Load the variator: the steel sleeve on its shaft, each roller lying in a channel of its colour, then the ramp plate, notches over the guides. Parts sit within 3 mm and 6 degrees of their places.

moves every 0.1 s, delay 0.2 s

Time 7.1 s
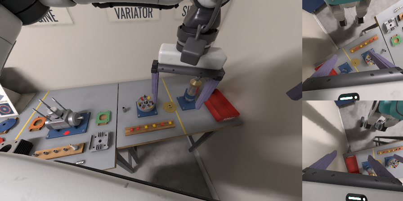C549 R597547288500600501402500519128e615488216 L517569304500600500402500519128e442502306 E511549

hold
R501500500
hold
hold
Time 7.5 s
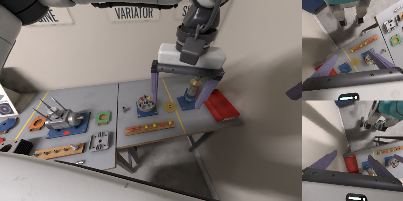C549 R597547288500600500402500519128e615488216 L517569304500600500402500519128e442502307 E511549

L492504504500498500460
L484508509500496500460
L476512514500495500460
L470515518500495500500
L465518520500495500500
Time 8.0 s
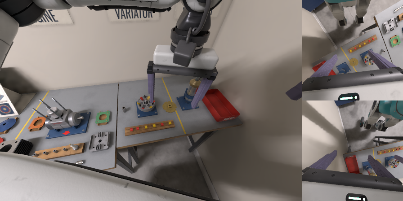C549 R597547288500600500402500519128e615488216 L514571306500600500401500516128e438503307 E511549

L462519521500495500460
L460520522500495501460e464511498
L460520523500495501472e466510496
L461519523500495501500e467512495
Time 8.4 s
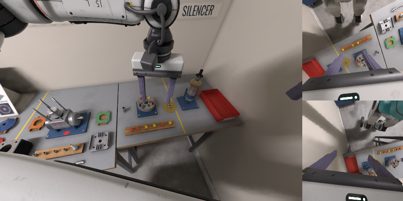C549 R597547288500600500402500519128e615488216 L499578315501600500400501509068e424508308 E511549

L461519523500495500500e468515494
L460520523500495500500e469514492
L460520522500495501500
L462522522501495501500
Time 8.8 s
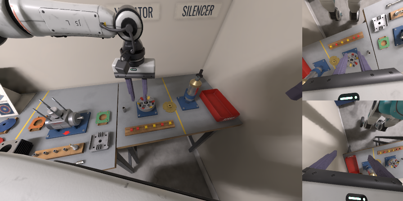C549 R597547288500600501402500519128e615488216 L482587325500600500400500501040e409514306 E511549

L465525521501495500500
L469532518500495500500
L474537515500495501500
L483536510501495501500
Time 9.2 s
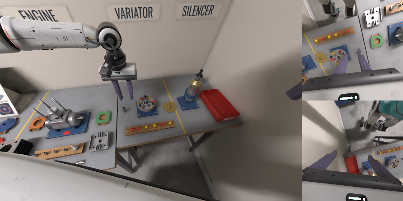C549 R597547288500600501402500519128e615488216 L465597334500600500400500493040e397521302 E511549

L491532506501495500500e499510501
L496525502500495500500
L499517501500495500500
L500508500
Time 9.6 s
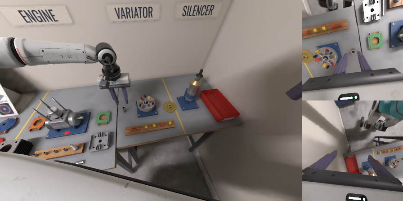C549 R597547288500600500402500519128e615488216 L457612339500600500401500486040e394527302 E511549

L500502500
hold
hold
L500510500
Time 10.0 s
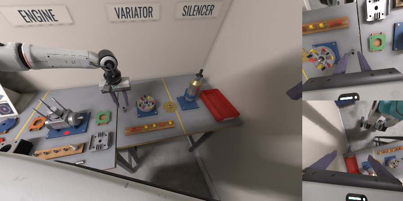C549 R597547288500600500402500519128e615488216 L456617339500600500402500481040e394529302 E511549

L499518501
L499517501
L500511501
hold
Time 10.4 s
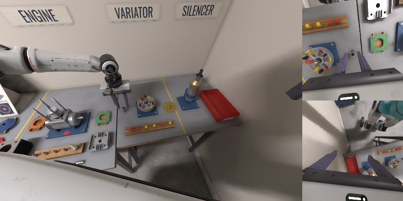C549 R597547288500600500402500519128e615488216 L456622339500600500402500481040e395531303 E511549

L501501500
L501500500501499500471
hold
L500500500500500500500
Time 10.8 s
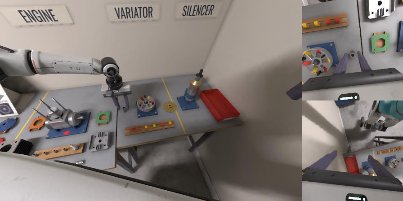C549 R597547288500600500402500519128e615488216 L456624339500600500402500481040e395532303 E511549

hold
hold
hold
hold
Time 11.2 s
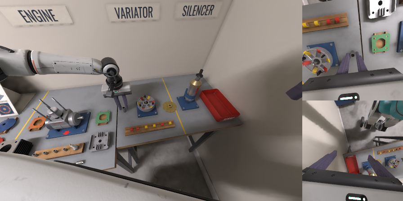C549 R597547288500600500402500519128e615488216 L456624339500600500402500481019e395532303 E511549

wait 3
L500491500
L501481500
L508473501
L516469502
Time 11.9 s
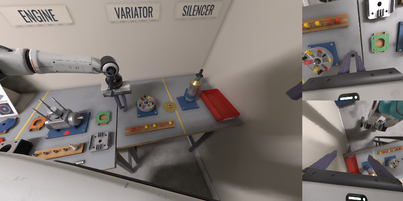C549 R597547288500600500402500519128e615488216 L456620339500600500402500481019e394531303 E511549

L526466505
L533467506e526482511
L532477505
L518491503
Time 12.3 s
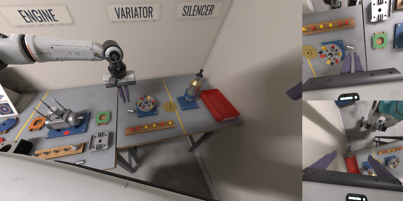C549 R597547288500600500402500519128e615488216 L465608341500600500402500481011e399526305 E511549

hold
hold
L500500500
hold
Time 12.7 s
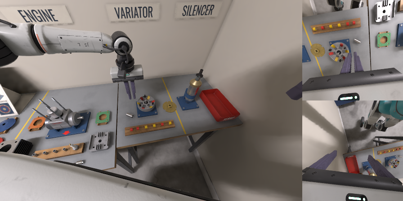C549 R597546288500600500402500519128e615488216 L471603342500600500402500481011e406523308 E511549

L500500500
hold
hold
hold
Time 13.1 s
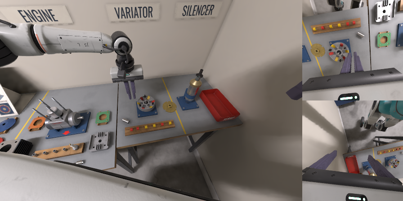C549 R597546288500600500402500519128e615488216 L471603342500600500402500481011e406523308 E511549

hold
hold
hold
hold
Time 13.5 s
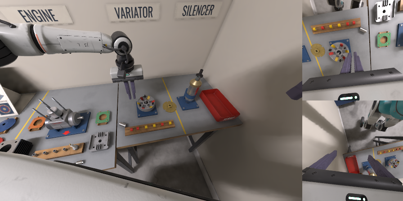C549 R597546288500600500402500519128e615488216 L471603342500600500402500481011e406523308 E511549

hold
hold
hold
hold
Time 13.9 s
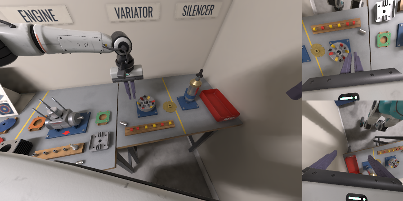C549 R597546288500600500402500519128e615488216 L471603342500600500402500481011e406523308 E511549

hold
L500508500495491499521
L499515498491481497500
L495511491489478496500
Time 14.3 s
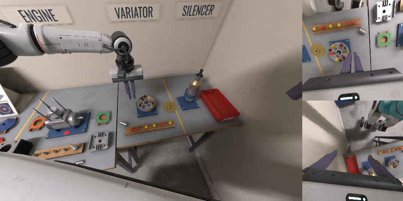C549 R597546288500600500402500519128e615488216 L471604342500600499402500479011e406523308 E511549

L491503483490478495500
L488507476490478494500
L486517471490478493500
L485523470491479493500
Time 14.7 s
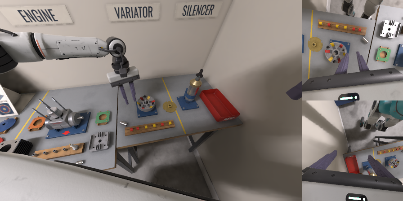C549 R597546288500600500402500519128e615488216 L469608337509598485414500448032e402527307 E511549

L485522471492479492500
L487519473492478491500e467510473
L489517477493478491500e470510472
L492512484494479491500
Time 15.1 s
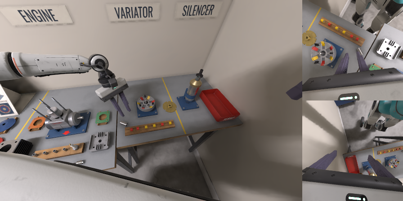C549 R597546288500600500402500519128e615488216 L462617324527594478436500423032e387534298 E511549

L494509489495480491500
L497504494497488494500
L499501498
hold
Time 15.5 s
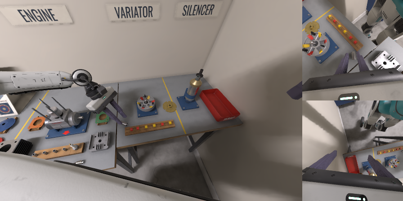C549 R597546288500600500402500519128e615488216 L459622317545587482463500407032e375538285 E511549

L500500501500500500500
L500501500
L500507500
L500513499
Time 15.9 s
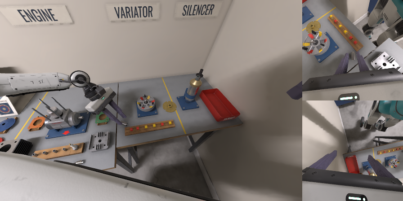C549 R597546288500600500402500519128e614488216 L459622317546587482464500407032e374538283 E511549

L500515499
L500513500
L499510500
L499507500
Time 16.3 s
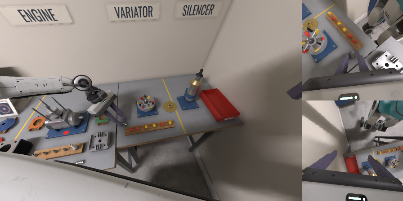C549 R597546288500600500402500519128e614488216 L459628317546587482463500407032e375540285 E511549

hold
L500501500
L500500500500500500479
hold
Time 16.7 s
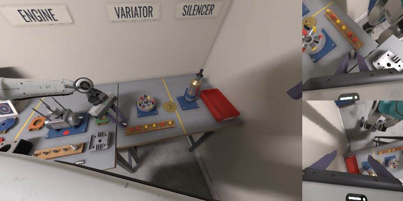C549 R597546288500600500402500519128e614488216 L459629317546587482463500407032e375541285 E511549

hold
hold
hold
hold
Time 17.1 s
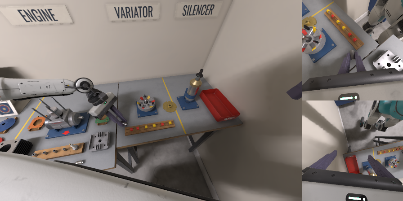C549 R597546288500600500402500519128e614488216 L459629317546587482463500407019e375541285 E511549

L500486500
L500473500500500501500
L501477501504503510500
L501488501508507518500e517482520
L501494503510508522500
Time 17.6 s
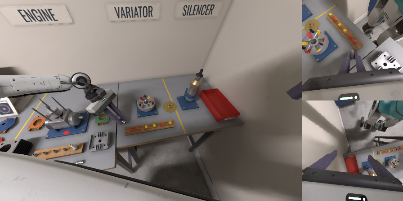C549 R597546288500600500402500519128e615488216 L459622317544588483463500407019e374539283 E511549

L500494505510508522500
L500495505511508522500
L500496506512508521500
L501497507513508521500
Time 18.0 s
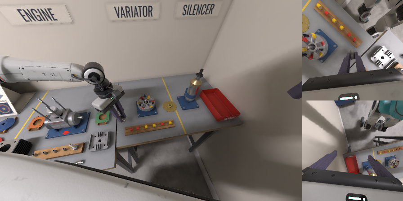C549 R597546288500600500402500519128e614488216 L459619318512599493452500412019e383531294 E511549

L501497507514508520500
L500498507514508520500
L500500507515508520500
L501502507515508519500
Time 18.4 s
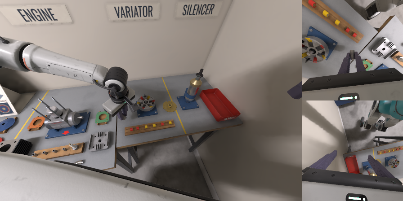C549 R597546288500600500402500519128e614488216 L459618321481597514442500419019e401524305 E511549

L501504505516508518500
L500506504516507518500
L500507502517508518500
L500506501517508517500
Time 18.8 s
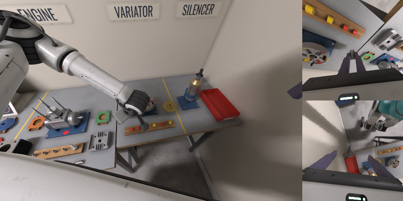C549 R597546288500600500402500519128e614488216 L460619324457581539432500427019e424523313 E511549

L500506500516507515500
L500510500510505509500
L500514500504502503500
L500512500
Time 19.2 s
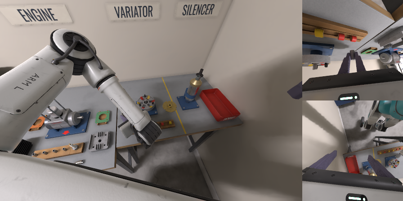C549 R597546288500600500402500519128e614488216 L460623325446556563424500435019e450534314 E511549

L500507499499500500513
L500503499
L500501500
hold
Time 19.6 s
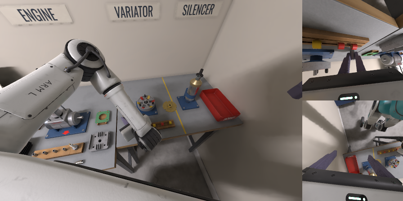C549 R597546288500600500402500519128e614488216 L460626325446556563424500435019e452537314 E511549

hold
hold
L500486500
L500473500499501499508
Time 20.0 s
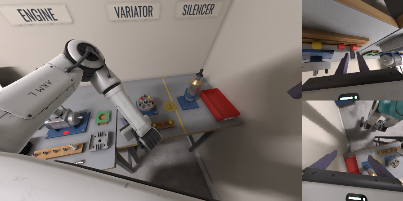C549 R597546288500600500402500519128e614488216 L460626325446556563424500435032e452537314 E511549

L500480500492505493500
L500493500483510488500
L500498500479513486500
L501499499478514486500e423482489
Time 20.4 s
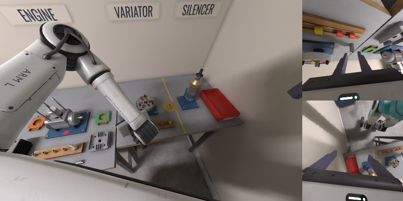C549 R597546288500600500402500519128e614488216 L459619325457568559419499441040e438525315 E511549

L501499499478513487500
L500499500477513489500
L501498499476514490500
L501498500476514491500
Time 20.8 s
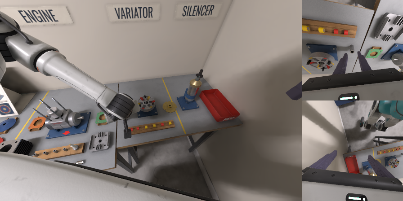C549 R597547288500600500402500519128e615488216 L460619324480589541410499457040e414520310 E511549

L500499500476514493500
L500500500477513494500
L501500500486508496500
L501500499495503499500
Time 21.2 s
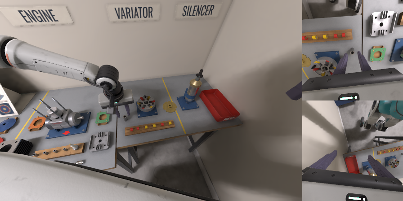C549 R597547288500600500402500519128e615488216 L460618324497600509403499476040e396519302 E511549

hold
hold
L498508500
L498515499
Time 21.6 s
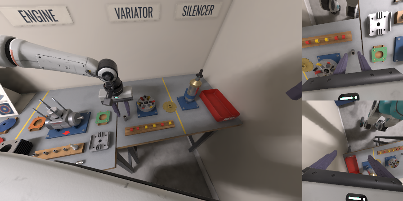C549 R597547288500600501402500519128e615488216 L461618324500600500402500481040e395521301 E511549

L499515499
L500510500
L500506500
L500502500
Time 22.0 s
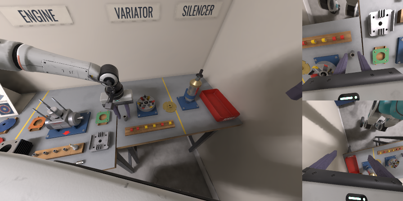C549 R597547288500600500402500519128e615488216 L460623324500600500402500481040e396523302 E511549

hold
L500499500500500500471
hold
L500500500
hold
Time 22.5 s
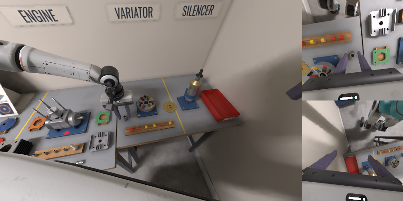C549 R597547288500600500402500519128e615488216 L460624324500600500402500481040e396524303 E511549

hold
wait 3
L500492500
L501482501
L508473506
